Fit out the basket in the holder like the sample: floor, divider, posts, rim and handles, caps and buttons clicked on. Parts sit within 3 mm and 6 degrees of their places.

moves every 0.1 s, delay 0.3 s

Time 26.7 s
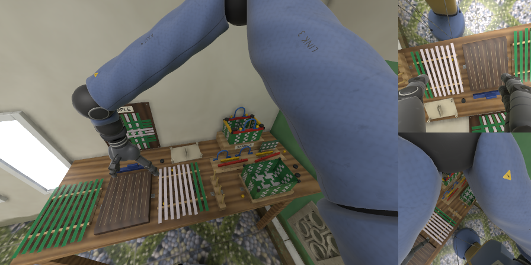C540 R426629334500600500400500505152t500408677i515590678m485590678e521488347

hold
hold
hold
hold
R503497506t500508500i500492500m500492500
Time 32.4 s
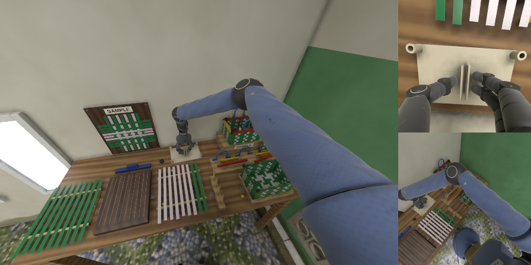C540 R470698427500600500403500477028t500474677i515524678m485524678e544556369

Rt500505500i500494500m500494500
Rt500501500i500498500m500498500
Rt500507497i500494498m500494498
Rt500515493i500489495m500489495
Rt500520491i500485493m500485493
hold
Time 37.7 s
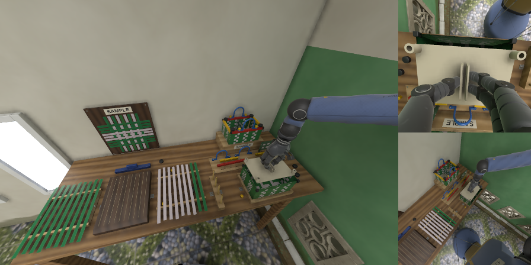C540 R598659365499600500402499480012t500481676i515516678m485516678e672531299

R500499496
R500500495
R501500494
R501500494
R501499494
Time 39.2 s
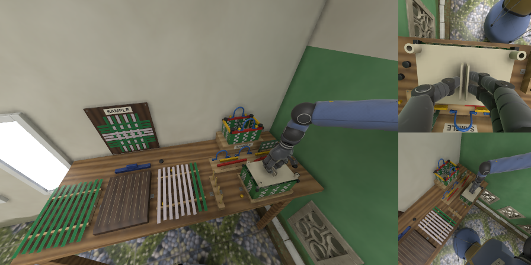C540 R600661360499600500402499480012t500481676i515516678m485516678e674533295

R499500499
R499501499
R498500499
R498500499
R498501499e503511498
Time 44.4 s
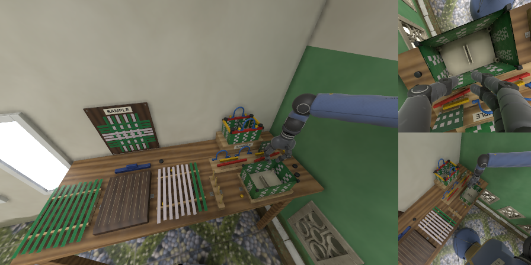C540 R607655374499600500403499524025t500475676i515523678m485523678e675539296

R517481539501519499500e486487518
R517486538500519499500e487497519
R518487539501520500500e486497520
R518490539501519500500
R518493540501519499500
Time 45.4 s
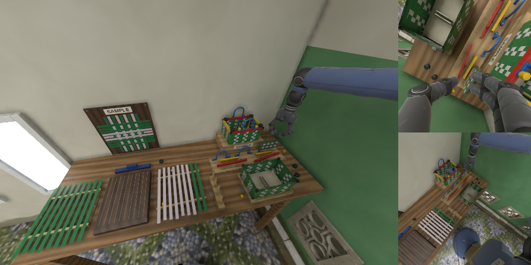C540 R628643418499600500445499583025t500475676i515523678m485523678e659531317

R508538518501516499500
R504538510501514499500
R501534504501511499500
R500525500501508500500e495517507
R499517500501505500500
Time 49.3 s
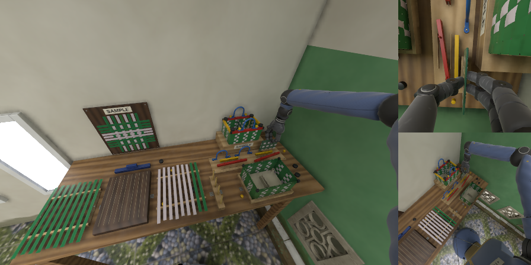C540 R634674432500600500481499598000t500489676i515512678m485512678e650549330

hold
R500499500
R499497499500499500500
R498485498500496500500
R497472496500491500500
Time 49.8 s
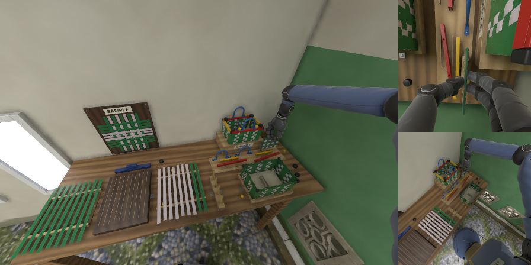C540 R634670431500600500481500598000t500489676i515512678m485512678e650547329

R496460493501486500500
R494455488501483500500e506474490
R492455482500481500500
R489460477499480501500
R488467472499480501500
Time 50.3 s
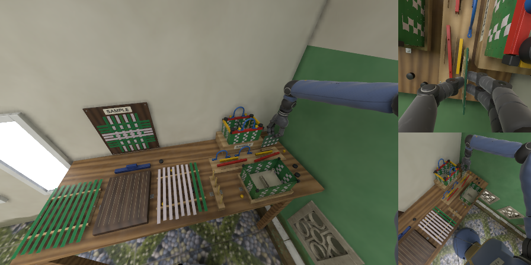C540 R633658430500600501466499594000t500489676i515512678m485512678e653538325

R487473469500480501500
R485479467500480501500
R484482465499480501500e513491481
R483486464499480501500e512491481
R482489463499480501500
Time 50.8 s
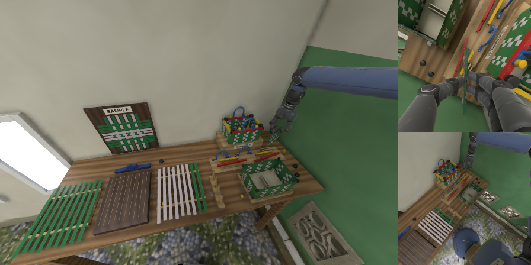C540 R628642419498600502438498578000t500489676i515512678m485512678e659530316

R482493463500481501500
R483495463500481501500
R483498462499480501500
R482498462499480501500e510500484
R481499462499480501500e510501484
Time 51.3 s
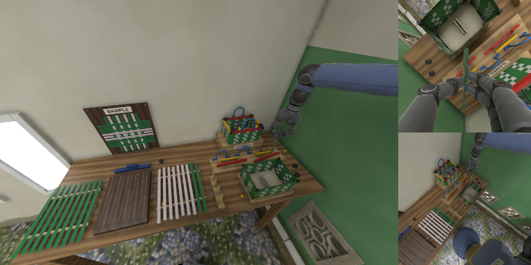C540 R619636401497600502414497552000t500489676i515512678m485512678e667526304

R481500460500480501500e511503482
R481501459500480501500e511505482
R481502458500481501500e510506483
R481506459499481501500e509506485
R482511461499482501500
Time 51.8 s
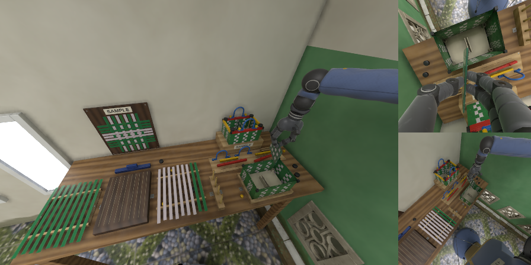C540 R610636381496600501402496518000t500489676i515512678m485512678e673527294

R486520471499486501500
R491529483499490501500
R496539493
R499545497e500517507
R500542499
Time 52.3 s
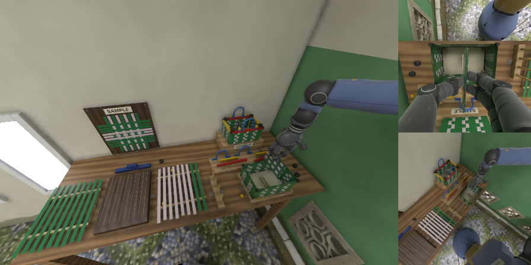C540 R601643362495600499401495484000t500489676i515512678m485512678e677531289

R499534499501500500500
R498525498
R499517498
R499508499
R499502499
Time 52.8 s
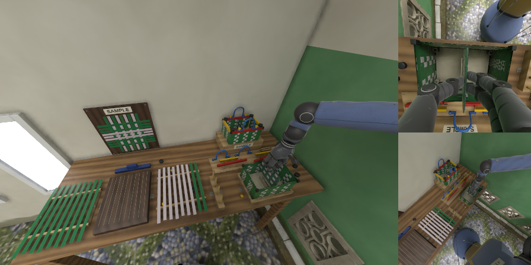C540 R601663360494600498402494481000t500489676i515512678m485512678e676538292

hold
hold
hold
hold
R499499499
hold
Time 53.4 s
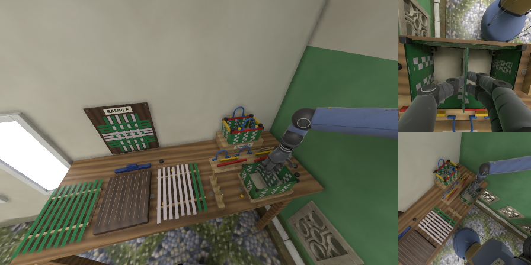C540 R601668360494600499402494481000t500489676i515512678m485512678e676540293

R499500499
R499501499
R499501499
R499501499
R499502499
R499504498
R499504498
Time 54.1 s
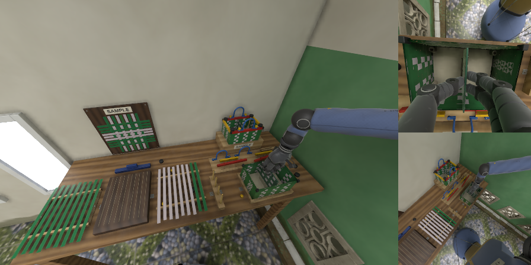C540 R601669360494600499402494481000t500489676i515512678m485512678e676541293

R498504499
R498504500e502512499
R499504499e503514497
R500504498
R499504499
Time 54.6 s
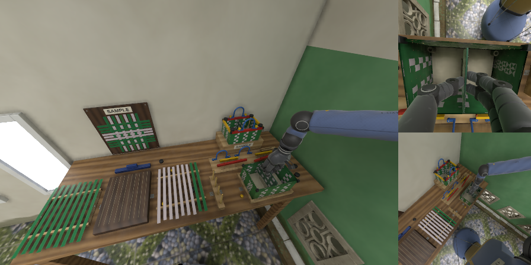C540 R601672360494600499402494481000t500489676i515512678m485512678e676542294

R498504499
R498504499
R499504499
R499503499
R499498499
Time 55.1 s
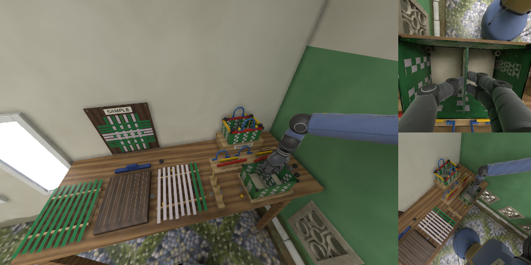C540 R601675360494600499402494481000t500489676i515512678m485512678e677546294

hold
hold
hold
hold
hold
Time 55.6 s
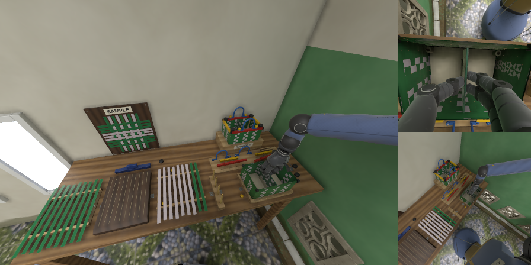C540 R601675360494600499402494481000t500490676i515512678m485512678e677546294

R499499499
R499500499
R499502499
R499503498
R499498499
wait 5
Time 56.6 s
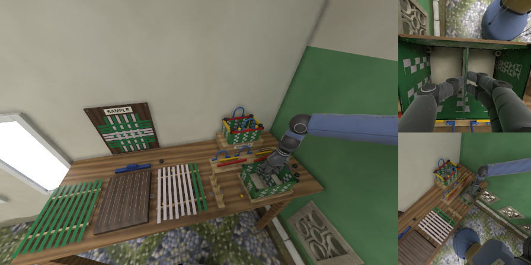C540 R601675360494600499402494481000t500490676i515512678m485512678e677546294

hold
hold
R499499498
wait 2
Rt500517492
Rt500508496i500493497m500493497
Rt500499500i500500501m500501500
Rt500498500i500502500m500502500
Rt500498500i500503500m500503500
Rt500497500i500504500m500504500
Rt500491500i500508500m500507500
R499498499i500506500m500505500
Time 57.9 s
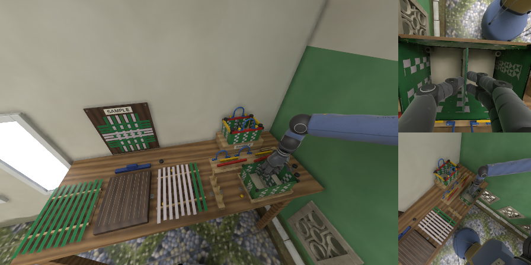C540 R601675360494600499402494481003t500487677i515513679m485514678e677547294

hold
Ri500501500
hold
hold
hold
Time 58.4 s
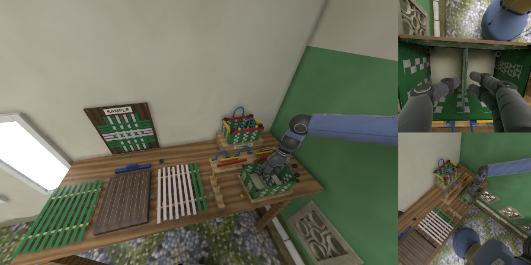C540 R601675360494600499402494481019t500479677i515520678m485520678e677547294

R499492499
R498482499
R490477498500499500500
R477479497
R464484497500498499500e486491523
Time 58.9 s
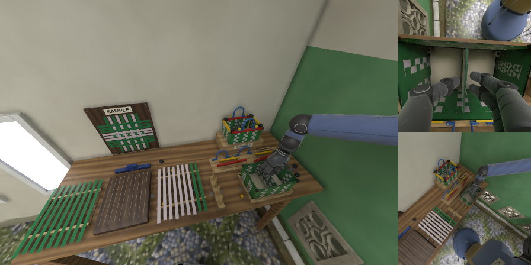C540 R601674360494600499402494481020t500478677i515521678m485520678e677546293

R452488497500497499500e481490532
R446491496500497499500e474492539
R445492495500496499500e472494540
R445492494501496499500e470494539
R446492494501496499500e469495538
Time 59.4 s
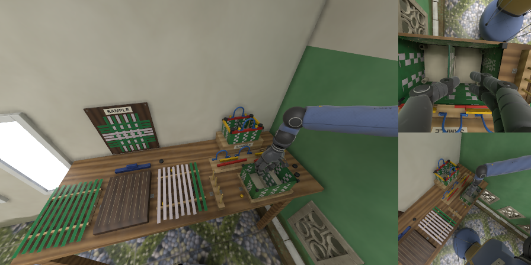C540 R585665359495600499403495478020t500478677i515521678m485520678e669540306

R446492495500497499500e466495539
R445492496500497499500e461494540
R445493496500496499500e461495538
R445492495500496500500e458496535
R448493495500497500500e458496532
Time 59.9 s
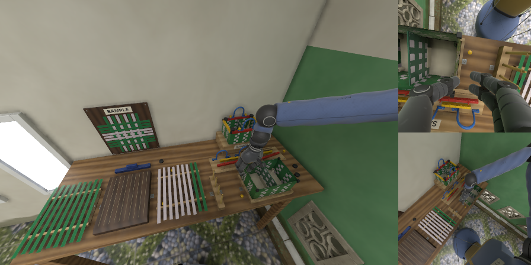C540 R559662357498600500404498472020t500478677i515521678m485520678e654537324

R451495494500497500500e458497529
R457498495500497500500
R464504496500498500500
R475508498
R486511499501499500500
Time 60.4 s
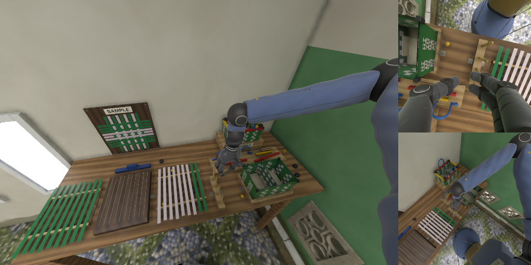C540 R532659355500600500406500466020t500478677i515521678m485520678e631533344

R494509499
hold
hold
R499499498
R499506498
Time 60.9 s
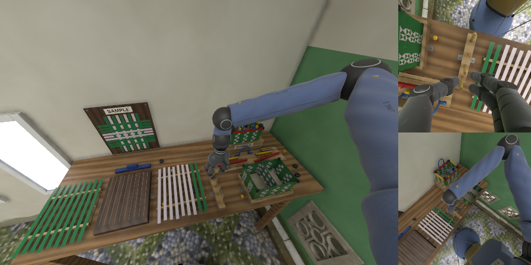C540 R521663355500600500407500464020t500478677i515521678m485520678e620537351

R499513497
R500517498
R500516498
R499513498e500509501
R499508499500500500500
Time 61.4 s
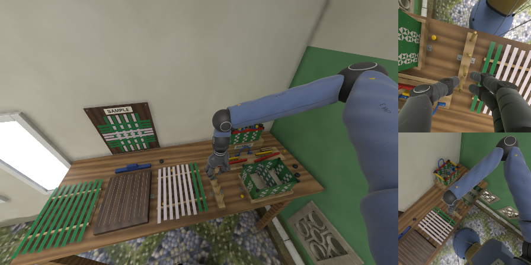C540 R521666355500600500407500464020t500478677i515521678m485520678e619539352

R499503499
R499501499
hold
hold
Rt500504500i500496500m500496500
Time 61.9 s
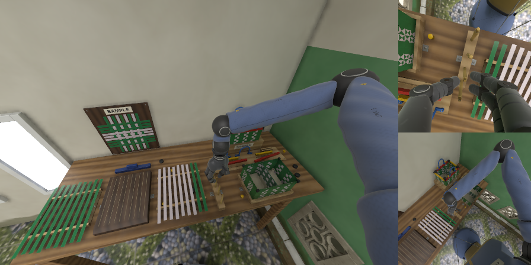C540 R521673354500600500407500464020t500478677i515521678m485520678e619544352

Rt500505500i500495500m500495500
R498498500i500495500
Rt500505500i500495500m500495500
Rt500505500i500495500m500495500
Rt500505500i500495500m500495500
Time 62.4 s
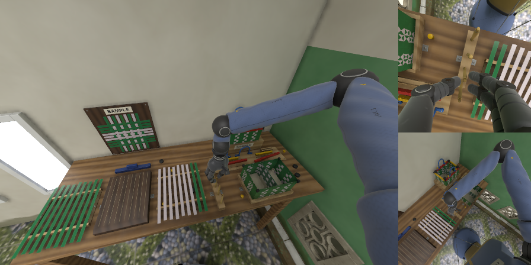C540 R521673354500600500407500464013t500482677i515517678m485517678e619544352

Rt500505500i500494500m500495500
Rt500499500i500499500m500495500
Rt500503498i500496498m500498499
Rt500510495i500491496m500494497
Rt500518491i500486493m500490494
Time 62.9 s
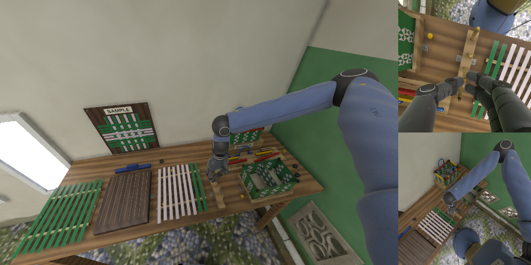C540 R521673354500600500407500464002t500487677i515512679m485510678e619544353

Rt500518491i500485493m500489494
Rt500516492i500484493m500492496
Rt500515493i500483493
R499498499
R499491499
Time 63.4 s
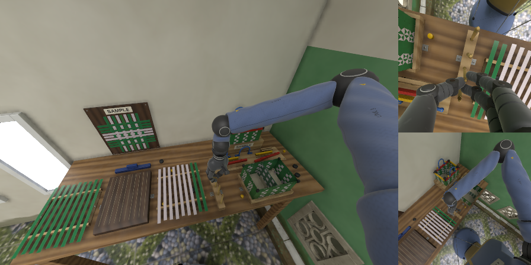C540 R521673354500600500407500464000t500490675i515512678m485502674e619544352

R499482499
R499475499
R499475499
R499483499
R499493499
hold
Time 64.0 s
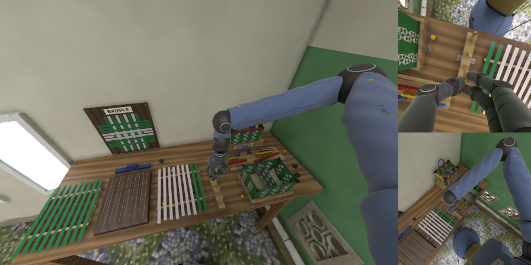C540 R521665354500600500407500464000t500491675i515512678m485502674e619540351

hold
Rt500514494i500482492
R500497499
R505490501500502500500e509493494
R511481504499505500500e517488489
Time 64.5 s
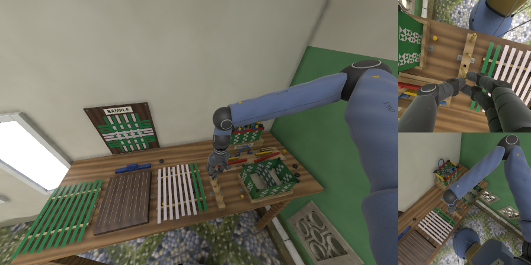C540 R521663354500600500407500464000t500491675i515512678m485502674e620537351

R523476508498508501500e532486479
R534474511498510502500
R541474514498512502500i500481491
R543473515498513502500
R543474515498514502500e542491463
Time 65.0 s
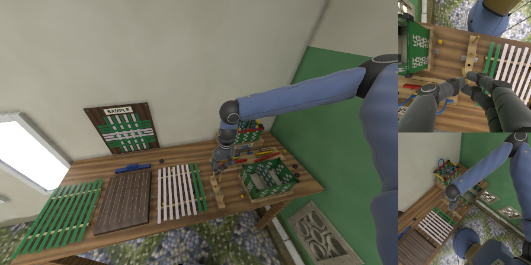C540 R529655357499600499404498471000t500491675i515512678m485502674e627533346

R541475515498514502500
R541475515498513502500
R541476515497513501500e531494467
R539479513498511501500e522485470
R534483512498509501500e516483475
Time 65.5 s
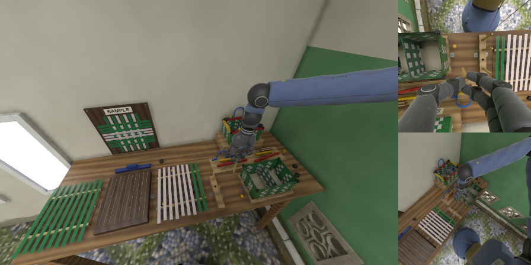C540 R551642365493600496400493495000t500491675i515512678m485502674e649528328

R527492510499507501500
R520504507499506500500
R512520503
R504531501500502500500
R499539499e499520507
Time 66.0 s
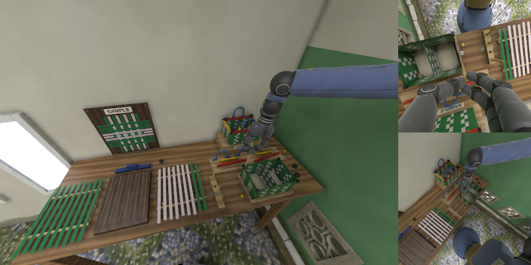C540 R569635372489599494401489513000t500491675i515512678m485502674e660522313

R498542498
R498537498
R499530499e503525503
R499522499
R499515498
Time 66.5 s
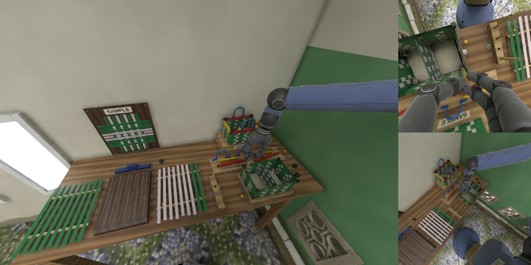C540 R571655372489599493402490516000t500491675i515512678m485502674e661533316

R499507498
hold
hold
Rt500513494i500480491
hold
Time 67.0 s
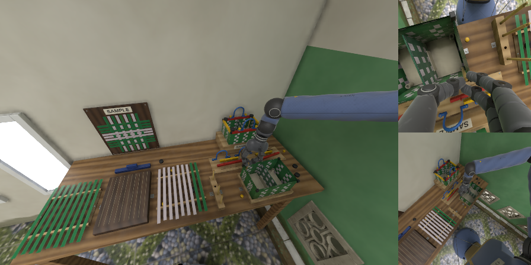C540 R571663372489599494402490516000t500491675i515512678m485502674e661539317

R499499500501500499500
R498500501503500498500
hold
R498500499502500499500
R499501499
R499501499
R499501499
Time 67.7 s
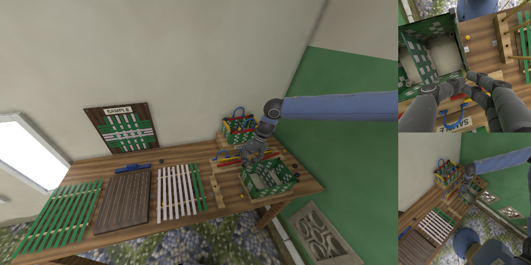C540 R571663373490599497402491515000t500491675i515512678m485502674e661539317

R498501499
R498501499
R499498499
hold
hold
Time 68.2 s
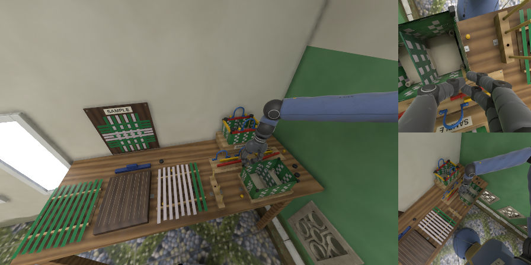C540 R571664373491600497402491515000t500491675i515512678m485502674e660539317

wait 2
Ri500479490
hold
R499498499
R499497498499500500500
R498497498498500500500
R498499498
hold
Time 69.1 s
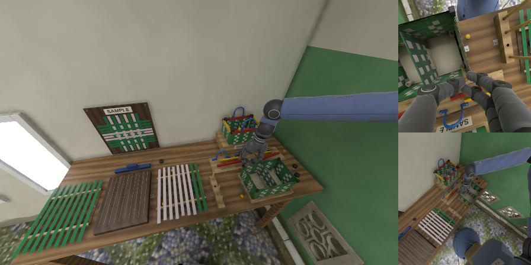C540 R571664373491600497402491515000t500491675i515512678m485502674e661539317

R499501498
R499501499
R499502499
R499502499
R499502499
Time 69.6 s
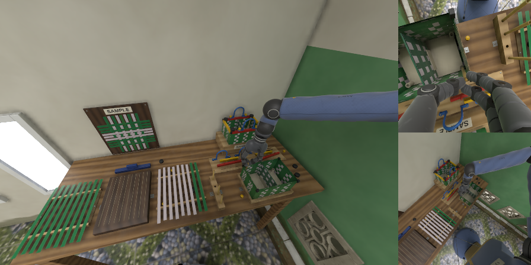C540 R571664372490599496402491516000t500491675i515512678m485502674e660539318

R499502499
hold
hold
hold
Rt500506498i500489496m500497499
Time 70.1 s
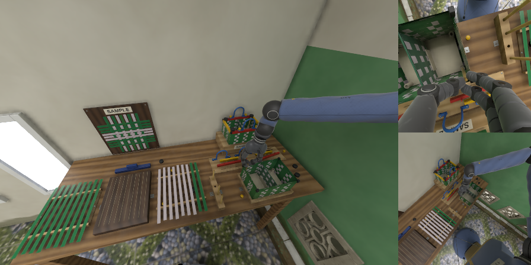C540 R571666372490599495402491516000t500491675i515512678m485502674e660540318

Rt500501500i500499500m500499500
Rt500499500i500501500m500502500
Rt500497500i500503500m500503500
Rt500496499i500503499m500504499
Rt500491500i500507499m500510501
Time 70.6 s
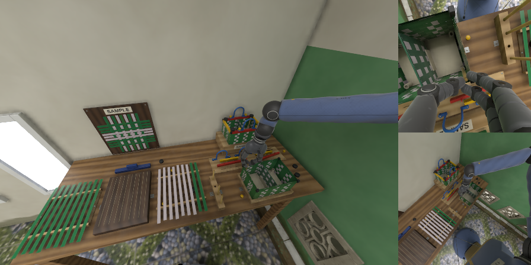C540 R571666372490599496402491516000t500490676i515514679m485503675e660540318

Rt500491500m500512502
Rt500493501i500504500m500512503
hold
Rm500505502
hold
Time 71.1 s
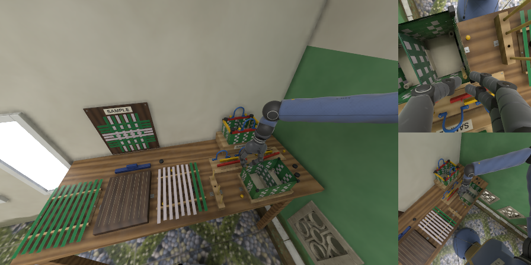C540 R571666372490599496402491516014t500481676i515520678m485513676e660540318

Rt500499500
R498494499500499500500
R497485498500498500500m500501500
R492481492500494500500
R483483483501489500500
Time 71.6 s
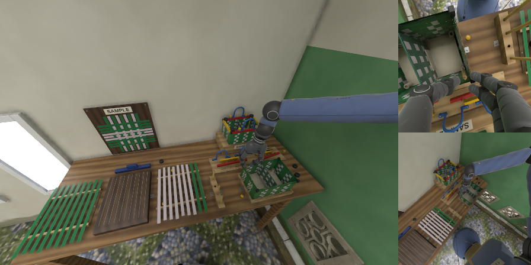C540 R571666372490599495402491515019t500478676i515521678m485520678e660540318

R476489477501484499500e492492508
R473493475501482499500e488492512
R472496475501482499500
R474498476501482499500
R475498476501482499500
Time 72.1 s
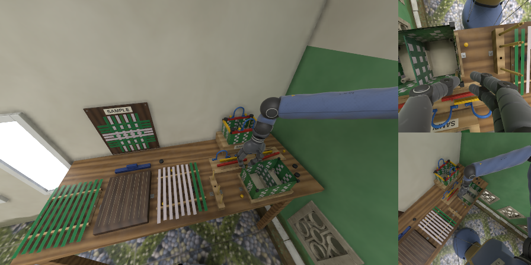C540 R562659364492600495401492494020t500478676i515521678m485521678e657535321

R476497477501482500500
R476497477501482500500e487496512
R476497477501482499500e483495515
R475497477502481499500e481496516
R475498477501481499500e482498516
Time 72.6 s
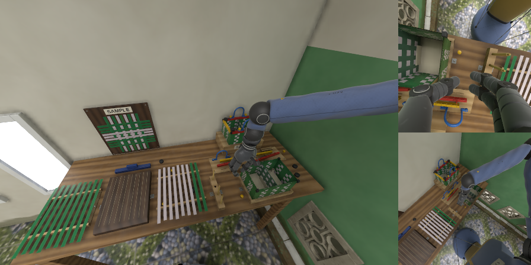C540 R551658354495600496407494465020t500478676i515521678m485521678e651534327

R476498477501482500500e480498515
R476498477501482500500
R475498476501482499500
R473499474501482499500
R474502476501483499500
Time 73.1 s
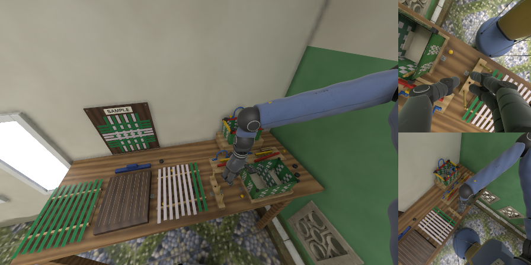C540 R538658341498600498426497433020t500478676i515521678m485521678e637531338

R477507478501484500500
R483510483501488500500
R490511489501491500500e488509508
R495509494500495500500
R498504497500498500500
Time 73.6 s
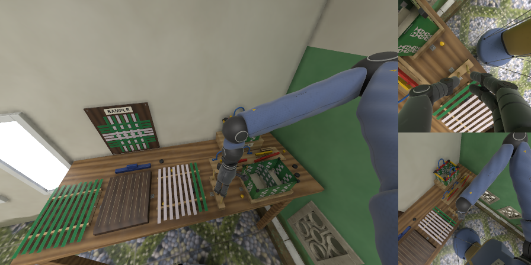C540 R527660331500600499447499415020t500478676i515521678m485521678e624532348

R498500499
hold
hold
hold
R500507500
R501515500
